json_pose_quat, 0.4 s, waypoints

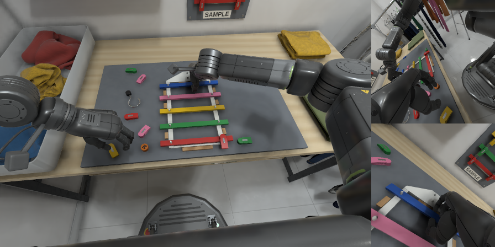R 589 -86 17, 3 4 -100, 100 2 3, 8, tips 18 31 106, 18 62 108, 6 45 62, -10 42 56, -22 41 51. L 301 162 105, 0 0 -100, -7 100 0, 31, tips 15 -24 125, 23 -70 125, 6 -70 125, -10 -40 66, -22 -39 60. Base. Head -5 54. Camera 104 -6 521, 52 -6 -86, -9 -100 1
{"right": {"position": [0.589, -0.086, 0.017], "rotation": [0.003, -0.700, -0.714, -0.023], "gripper": 0.008, "thumb": [0.018, 0.031, 0.106], "index": [0.018, 0.062, 0.108], "middle": [0.006, 0.045, 0.062], "ring": [-0.010, 0.042, 0.056], "little": [-0.022, 0.041, 0.051]}, "left": {"position": [0.301, 0.162, 0.105], "rotation": [0.000, 0.036, -0.999, 0.002], "gripper": 0.031, "thumb": [0.015, -0.024, 0.125], "index": [0.023, -0.070, 0.125], "middle": [0.006, -0.070, 0.125], "ring": [-0.010, -0.040, 0.066], "little": [-0.022, -0.039, 0.060]}, "base": [0.000, 0.000, 0.000], "head": [-0.093, 0.945]}

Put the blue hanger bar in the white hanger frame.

{"right": {"position": [0.589, -0.086, 0.028], "rotation": [0.002, -0.699, -0.714, -0.023], "gripper": 0.016, "thumb": [0.017, 0.026, 0.106], "index": [0.017, 0.068, 0.108], "middle": [0.006, 0.044, 0.067], "ring": [-0.010, 0.040, 0.059], "little": [-0.021, 0.038, 0.054]}, "left": {"position": [0.300, 0.162, 0.105], "rotation": [0.000, 0.036, -0.999, 0.001], "thumb": [0.015, -0.024, 0.124], "little": [-0.021, -0.039, 0.059]}, "head": [-0.093, 0.944]}
